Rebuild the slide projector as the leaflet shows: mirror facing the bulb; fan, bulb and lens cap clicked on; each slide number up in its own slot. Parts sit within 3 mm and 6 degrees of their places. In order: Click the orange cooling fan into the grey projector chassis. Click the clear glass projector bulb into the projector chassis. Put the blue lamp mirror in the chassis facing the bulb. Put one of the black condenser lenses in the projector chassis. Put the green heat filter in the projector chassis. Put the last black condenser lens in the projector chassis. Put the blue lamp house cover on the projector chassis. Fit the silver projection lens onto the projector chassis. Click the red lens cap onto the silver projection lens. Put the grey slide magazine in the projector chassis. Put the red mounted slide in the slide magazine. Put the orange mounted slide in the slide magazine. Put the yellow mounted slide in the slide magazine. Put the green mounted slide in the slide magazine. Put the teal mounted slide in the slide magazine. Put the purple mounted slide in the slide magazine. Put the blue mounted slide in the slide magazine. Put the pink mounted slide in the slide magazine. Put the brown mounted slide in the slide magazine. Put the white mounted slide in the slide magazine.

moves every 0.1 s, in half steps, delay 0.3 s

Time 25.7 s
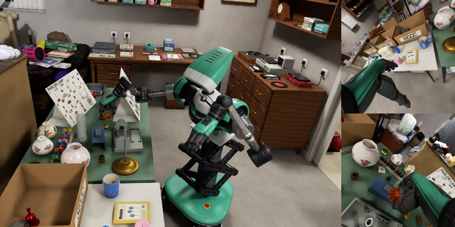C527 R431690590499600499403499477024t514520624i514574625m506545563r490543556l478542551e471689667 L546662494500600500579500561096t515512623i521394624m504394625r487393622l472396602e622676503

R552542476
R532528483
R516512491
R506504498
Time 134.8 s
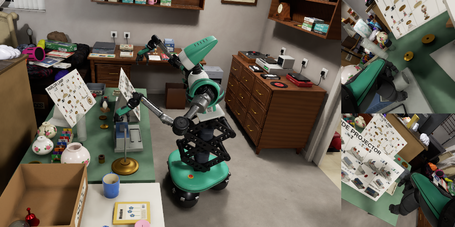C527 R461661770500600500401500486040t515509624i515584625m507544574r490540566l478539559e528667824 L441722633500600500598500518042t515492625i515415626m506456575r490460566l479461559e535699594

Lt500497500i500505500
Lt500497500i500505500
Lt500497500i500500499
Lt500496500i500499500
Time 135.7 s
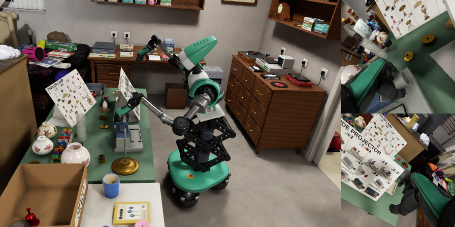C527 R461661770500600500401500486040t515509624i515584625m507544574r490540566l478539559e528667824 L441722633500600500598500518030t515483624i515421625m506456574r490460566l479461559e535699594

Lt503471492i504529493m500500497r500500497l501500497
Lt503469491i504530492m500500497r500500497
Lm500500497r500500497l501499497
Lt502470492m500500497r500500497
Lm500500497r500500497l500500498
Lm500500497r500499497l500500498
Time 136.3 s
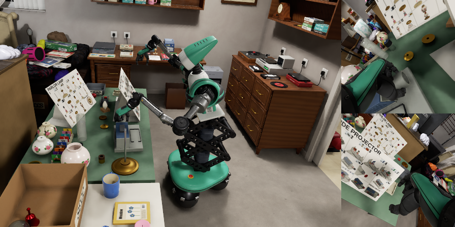C527 R461661770500600500401500486040t515509624i515584625m507544574r490540566l478539559e528667824 L441722633500600500598500518028t515482624i516422625m506456570r490460562l479461556e535699594

L497498500
L489498496500494500500m500500497r500499498l500499498
L480498490500488500500
L474500485500486500500
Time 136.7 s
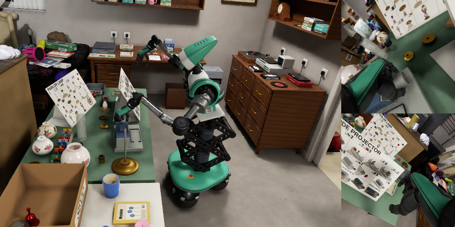C527 R461661770500600500401500486040t515509624i515584625m507544574r490540566l478539559e528667824 L441722633500600500598500518028t515482624i516422625m506456567r490460559l479460553e535699594

L467498480498484501500t503465491i501523494m500499498r499499499l500499499
L463498478498482501500t504462491i501518495
L461500474500482503500
L461500474498482504500r500498499
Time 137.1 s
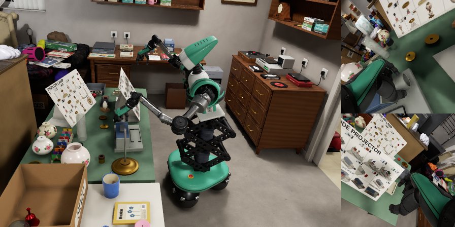C527 R461661770499600499401499486040t515509624i515584625m507544574r490540566l478539559e528667824 L438722632501600500597499525032t514490625i517431624m506456564r490459557l479459552e531699597

L462500473497482502500e480488513
L465500476498482501500
L466500475500482503500
L466500475500484503500
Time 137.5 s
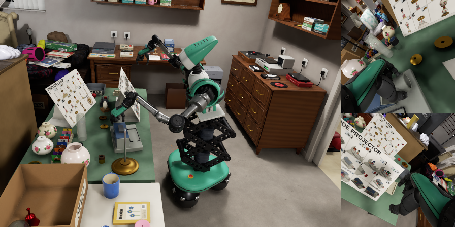C527 R461661770499600499401499486040t515509624i515584625m507544574r490540566l478539559e528667824 L433722629501600500594499535032t515490625i516430624m506455562r490458556l478458551e528698600

L470500477498486501500
L478500481
hold
hold
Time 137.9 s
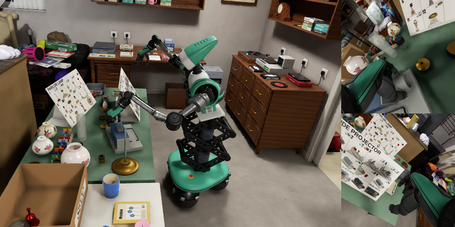C527 R461661770499600499401499486040t515509624i515584625m507544574r490540566l478539559e528667824 L427722626501600501589499546033t515491624i516432624m506455562r490457556l478458551e523696604

L494500492500498503500
hold
hold
hold
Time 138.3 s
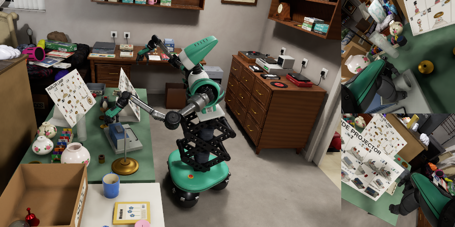C527 R461661770500600499401499486040t515509624i515584625m507544574r490540566l478539559e528667824 L425722626501600500588499548033t515491624i516432624m506455562r490457556l478458551e522696604

L486500485498494501500t505460491
L480500480498490501500
L478500477498488501500
L479500478498488501500
L484500482
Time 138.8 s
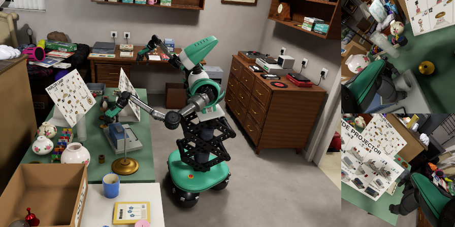C527 R461661770499600499401499486040t515509624i515584625m507544574r490540566l478539559e528667824 L424722625501600500586499551033t515491624i516432624m506455562r490457556l478458551e521695605

hold
L493500488
hold
hold
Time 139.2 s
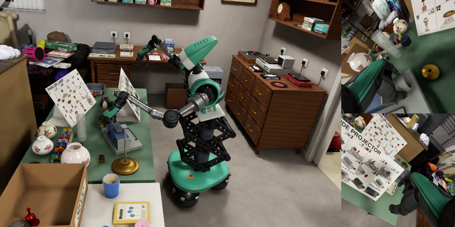C527 R461661770500600499401499486040t515509624i515584625m507544574r490540566l478539559e528667824 L422722623501600500584499554033t515491625i516432624m506455562r490457556l478458551e520695607

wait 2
Lt502479498i500508498
Lt499500500i500501500
Lt500501500i500499500
Lt500500499i500498500
Lt499499500i500496500
Lt499499500i500496500
Lt499501500i500488501m500501504r500502503l500501503
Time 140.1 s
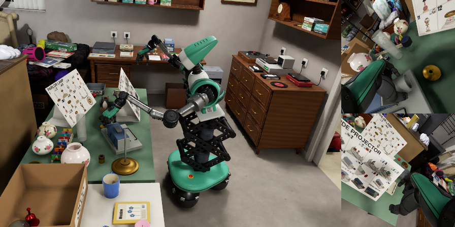C527 R461661770500600499401500486040t515509624i515584625m507544574r490540566l478539559e528667824 L421722622500600500584500555037t516496624i516432624m506455562r490457556l478458551e520694607

Lt499503500i500484501m500502507r500501503
Lt498502500i499486501m500501509r500502506l501502506
Lt498500500
Lt500497500m500500505l500500503
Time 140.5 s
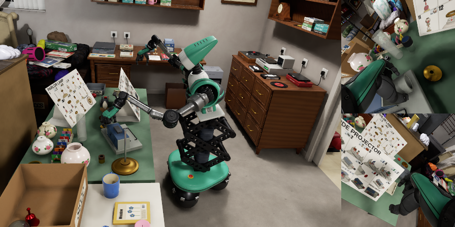C527 R461661770500600499401500486040t515509624i515584625m507544574r490540566l478539559e528667824 L421722622500600500584500555045t516499624i516422625m506456565r490458557l478459552e520694607

Lt501496501i500499500m500500503r500500502l500500502
Lr500500502l500500502
Lt501496501r500500502
Lt501496500r500500502
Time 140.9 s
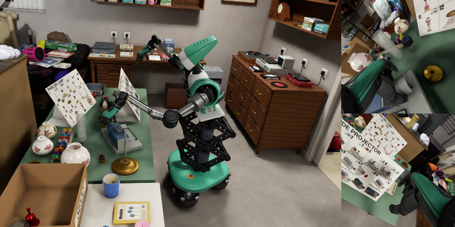C527 R461661770500600500401500486040t515509624i515584625m507544574r490540566l478539559e528667824 L421722622500600499584500555050t514499624i515411626m506457573r490459562l478460557e520694607

Lt501496500
Lt501496500r500501501
Lt501495500
hold
Lt501495500
Lt501495500
Lt501494500
L500488500
L500470500
L499446498t501494500
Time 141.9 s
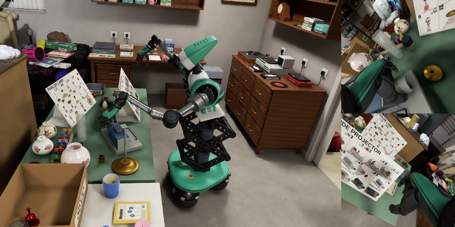C527 R461661770500600500401500486040t515509624i515584625m507544574r490540566l478539559e528667824 L421722622500600499584500555048t515497624i515411626m506457574r490460566l478461559e520695607

L499426498497502500500
L501422494492506499500t500501501
L503436488480512497500t499504501
L509448478474516495500t499499500i500504500
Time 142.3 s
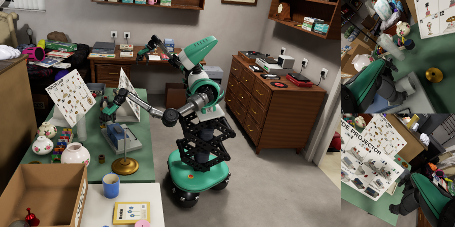C527 R461661770500600500401500486040t515509624i515584625m507544574r490540566l478539559e528667824 L421712621500600499584501555042t516491624i515411626m506457574r490460566l478461559e518691607

L512446469471518494500
L512444463471518494500t500498500i500504500e507466480
L514450465471518494500t500498500i500503500
L512460473474516495500t500491500i500510500m500500498r500499498l501500499
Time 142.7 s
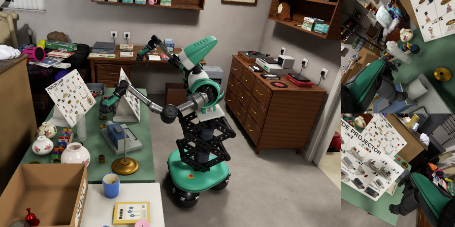C527 R461661770500600500401500486040t515509624i515584625m507544574r490540566l478539559e528667824 L423699616502598482589507545041t515492625i515414626m506457574r490460566l478461559e517684605

L508474484479514496500t500499500i500502500m500499500r500500501l501500500
L503486490486508498500t500502500i500497500m500500501r500500501l500500501
L500494497494504499500m500500501
L500498500
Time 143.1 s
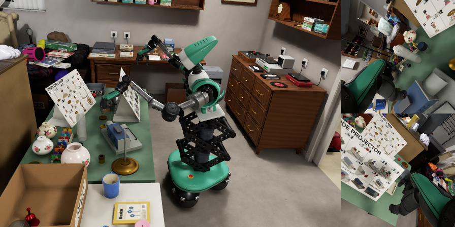C527 R461661770500600499401500486040t515509624i515584625m507544574r490540566l478539559e528667824 L425690610502593463594510532032t515486625i515421626m506456573r490460565l479461559e518680602

hold
hold
B502500498
B506498495
B513496490
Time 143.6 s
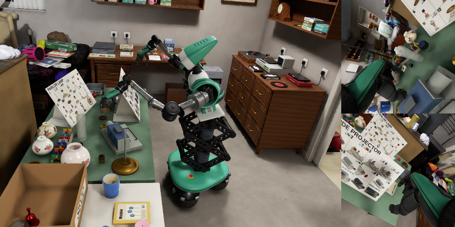C527 R461661770500600500401500486040t515509624i515584625m507544574r490540566l478539559e528667824 L425690609502592461595511530039t515491625i515416626m506456574r490460566l478461560e519679602

B520493486
L496502501499500498500 B525491482
B529490479
B533489476
